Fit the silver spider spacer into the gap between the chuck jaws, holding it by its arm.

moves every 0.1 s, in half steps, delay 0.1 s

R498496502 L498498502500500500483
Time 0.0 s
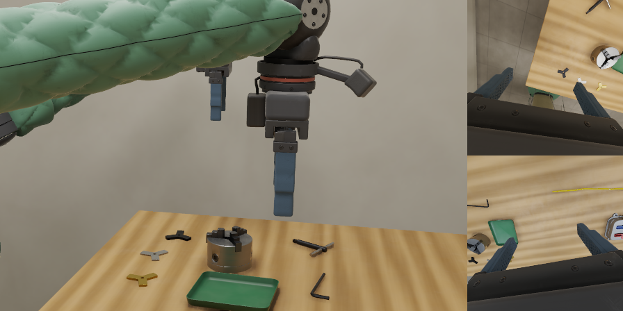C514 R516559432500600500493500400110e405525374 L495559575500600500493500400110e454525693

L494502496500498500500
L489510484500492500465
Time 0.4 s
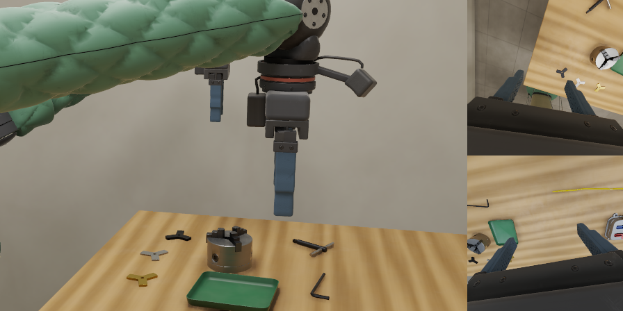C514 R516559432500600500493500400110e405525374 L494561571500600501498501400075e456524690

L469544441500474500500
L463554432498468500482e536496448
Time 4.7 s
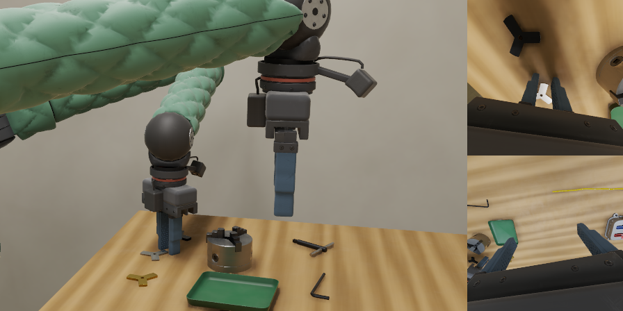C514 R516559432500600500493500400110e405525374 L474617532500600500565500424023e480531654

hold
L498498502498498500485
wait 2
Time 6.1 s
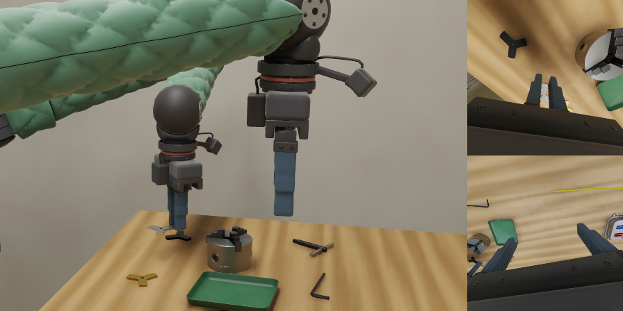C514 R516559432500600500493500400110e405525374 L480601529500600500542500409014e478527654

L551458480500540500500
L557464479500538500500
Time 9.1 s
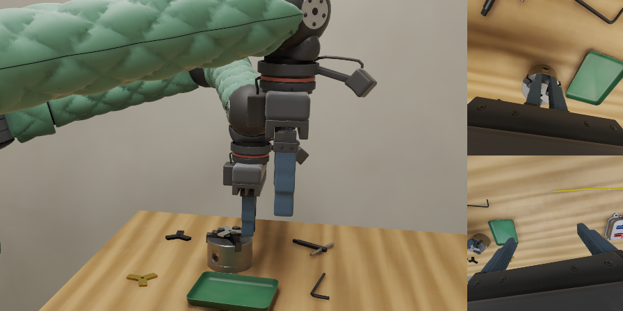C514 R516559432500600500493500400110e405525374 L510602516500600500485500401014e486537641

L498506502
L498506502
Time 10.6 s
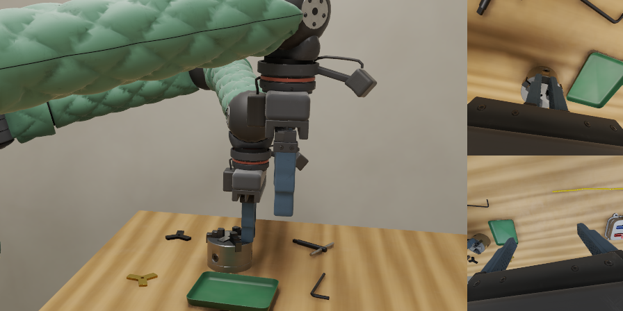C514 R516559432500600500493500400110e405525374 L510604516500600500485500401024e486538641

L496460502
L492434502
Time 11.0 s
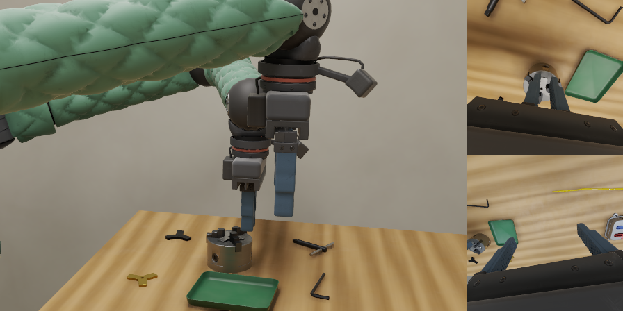C514 R516559432500600500493500400110e405525374 L509595517500600500485500401018e484533641

L456428508500500500540
L456448508500502500540
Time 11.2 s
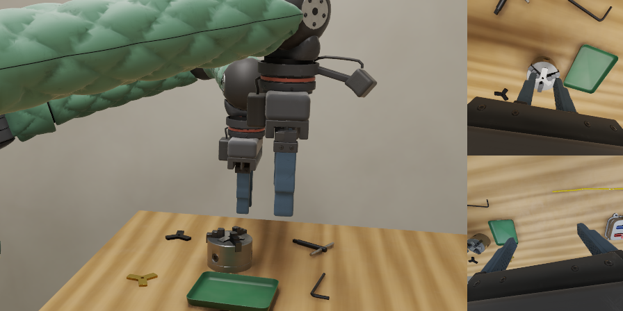C514 R516559432500600500493500400110e405525374 L505587517500600500485500401054e482528642

L466472508500500500540
L480488505500500500529
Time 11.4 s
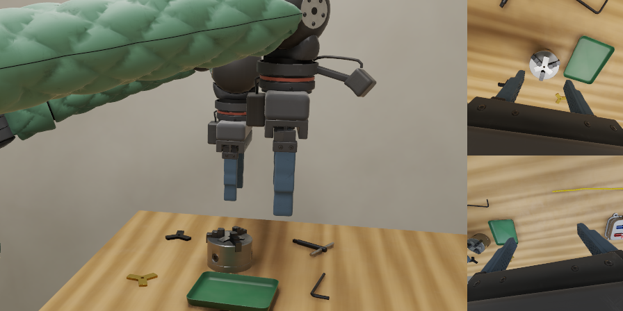C514 R516559432500600500493500400110e405525374 L501582518500600500484500401092e482527643

hold
hold
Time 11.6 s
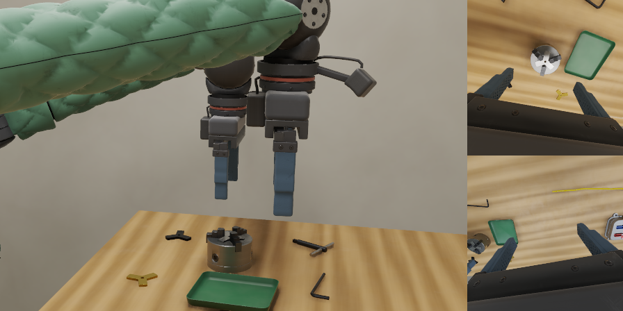C514 R516559432500600500493500400110e405525374 L500582518500600500484500401110e482526643

hold
hold
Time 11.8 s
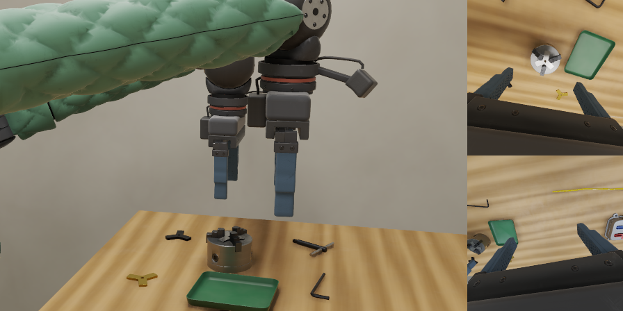C514 R516559432500600500493500400110e405525374 L500582518500600500484500401110e482526643

hold
hold
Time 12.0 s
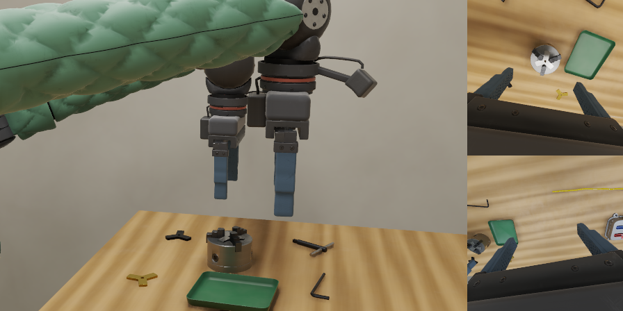C514 R516559432500600500493500400110e405525374 L500582518500600500484500401110e482526643

hold
hold
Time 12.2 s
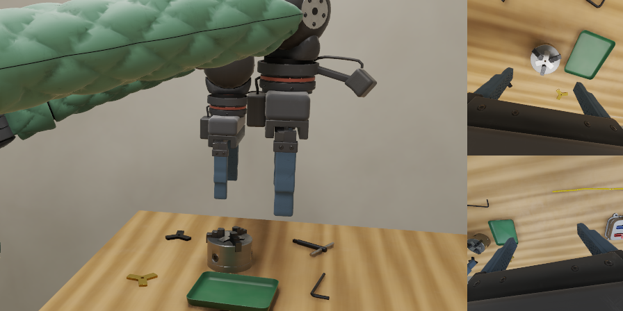C514 R516559432500600500493500400110e405525374 L500582518500600500484500401110e482526643

hold
hold
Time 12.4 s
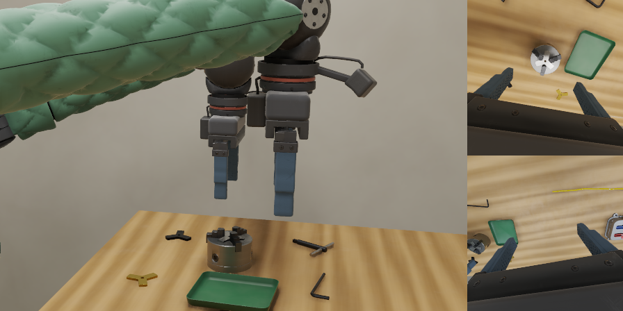C514 R516559432500600500493500400110e405525374 L500582518500600500484500401110e482526643

done
